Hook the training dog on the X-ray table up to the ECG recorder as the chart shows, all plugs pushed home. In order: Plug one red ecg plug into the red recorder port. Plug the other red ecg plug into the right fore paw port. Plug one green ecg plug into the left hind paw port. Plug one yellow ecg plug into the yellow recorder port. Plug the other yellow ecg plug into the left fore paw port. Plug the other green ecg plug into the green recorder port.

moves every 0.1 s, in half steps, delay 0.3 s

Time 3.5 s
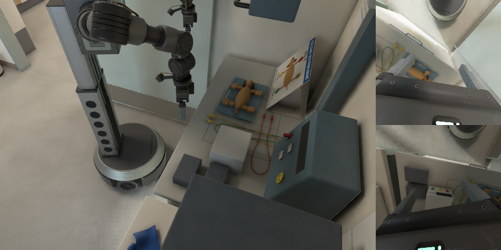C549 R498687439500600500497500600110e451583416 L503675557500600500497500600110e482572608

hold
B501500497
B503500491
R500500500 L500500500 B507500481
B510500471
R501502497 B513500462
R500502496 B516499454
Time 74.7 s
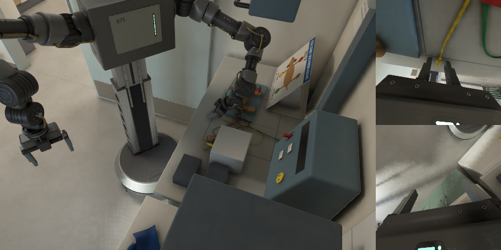C549 R387686379500600500586500552110e343583408 L536755496450583526454500411032e584659523

hold
hold
hold
hold
hold
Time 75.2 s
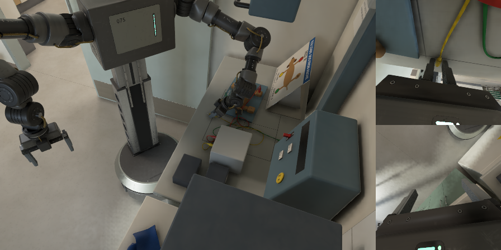C549 R387686379500600500586500552110e343583408 L536755496450583526454500411012e584659523

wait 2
L500462500498500500500
L502428500492502502500
L506422501474506505500
L509440506458512512500e532454590
L512456510448516514500
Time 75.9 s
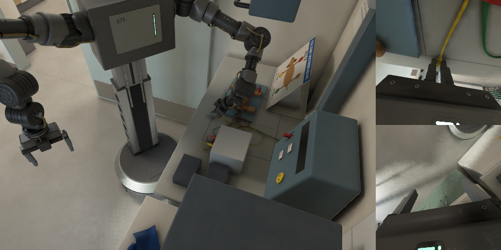C549 R387687379500600500586500552110e343583408 L535753496450583526454500411012e585658524

L514466509443516511500
L514472509441514510500
L514474511440514506500
L515474515441512501500
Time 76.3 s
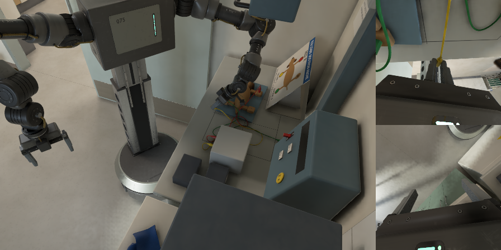C549 R387687379500600500586500552110e343584408 L537740496447584508448475418012e591648540

L514474520441510499500
L515474526440508495500
L517474533439506492500
L518474539440504485500
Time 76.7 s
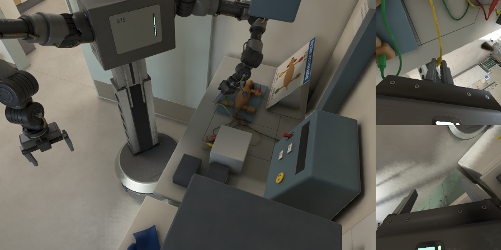C549 R387686379500600500586500552110e343584408 L540735498444580480442444440012e591644563

L517476548443502481500
L519478553445498478500
L522482559448496474500
L525488562453496470500
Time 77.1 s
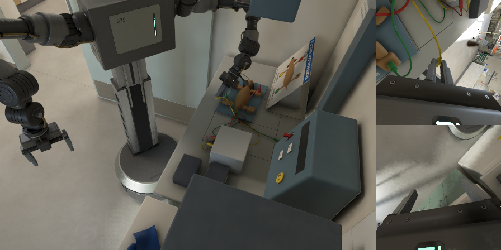C549 R387686379500600500586500552110e343584408 L543730504446569452436430470012e586637584

L526494568457494466500
L531500573464494462500
L537506582469494457500
L542512590479496453500
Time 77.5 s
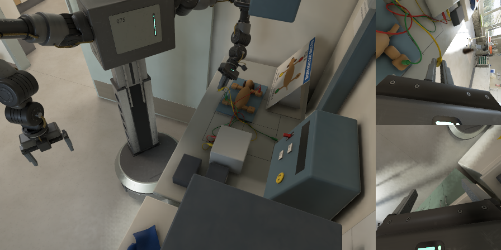C549 R387686379500600500586500552110e343584408 L547726516459557429423436494012e581630597

L546520597484496450500
L548526597492498451500
L546528589499498453500
L541526573505498462500
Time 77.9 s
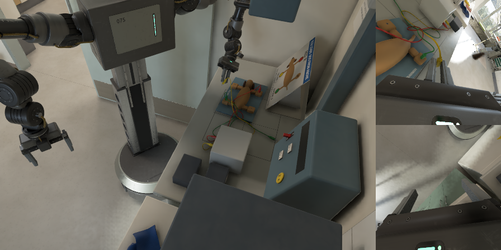C549 R387686379500600500586500552110e343584408 L555726532477549416408461502012e579629599

L532522557506500470500
L519514533505500483500
hold
hold
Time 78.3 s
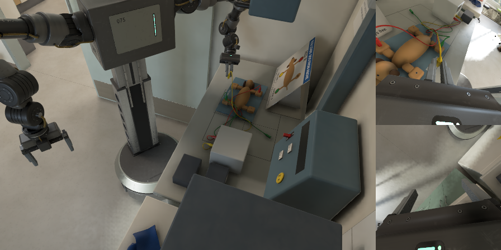C549 R387686379500600500586500552110e343584408 L564731550494552415400492502012e579634599

hold
L500500500
hold
hold
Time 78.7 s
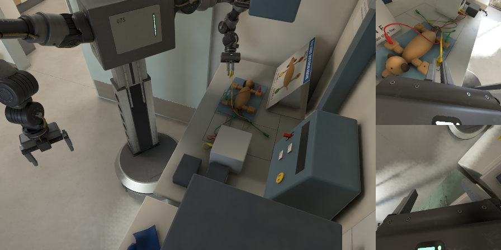C549 R387686379500600500586500552110e343583408 L566733554498555416400499502012e579636599

hold
L521516494
L542530488
L546536485502500498500e499526496
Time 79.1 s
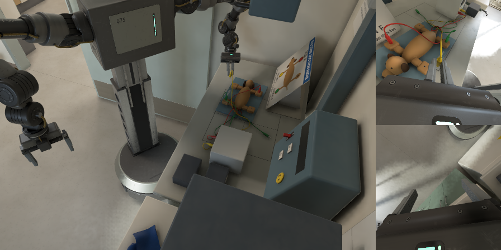C549 R387686379500600500586500552110e343583408 L566733554498555416400499502012e579636599

L533530490
L518524497
L510516498
L504514499
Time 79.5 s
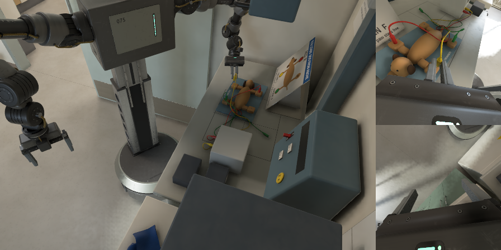C549 R387686379500600500586500552110e343584408 L573738552498555416400500502012e579639597

L502512500
L500512500
L500512500
hold
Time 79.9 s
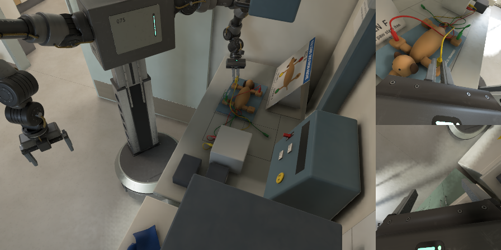C549 R387686379500600500586500552110e343584408 L575742552498555417400500502012e579643597

hold
hold
hold
L500516502
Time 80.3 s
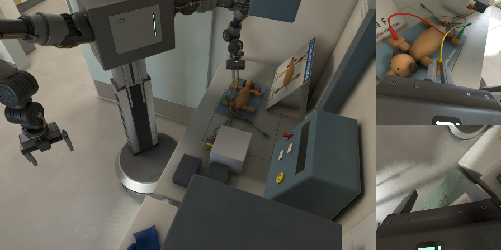C549 R387686379500600500586500552110e343584408 L575743552498555416400500502012e579645596

L500526502
L500530502
L500530502
hold
hold
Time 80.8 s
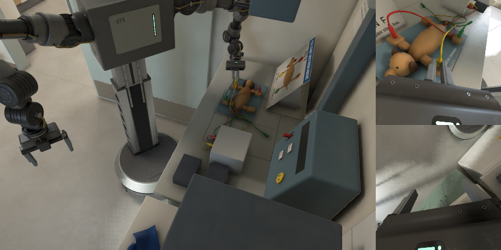C549 R386687379500600500586500552110e343584408 L575745552498554416400500502012e578647596

hold
L500520502
L500510502
L500500502
L500498502
